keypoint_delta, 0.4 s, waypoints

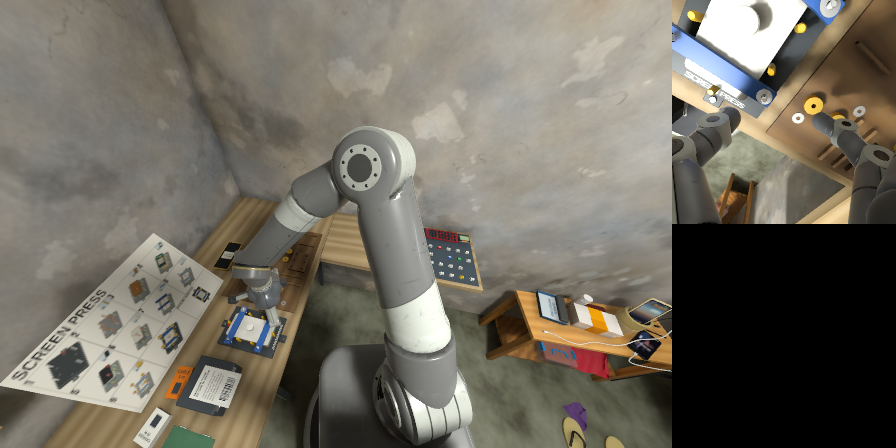R -215 758 310, -2 100 4, -35 -5 94, 76, tips 0 -58 176, 30 125 157, 0 41 178, -30 125 157. Base. Camera 831, 0 74 67, 100 0 0

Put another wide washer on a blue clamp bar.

R504490516481498526527503468t500518500i500500500m500481500r500500500 B500500500
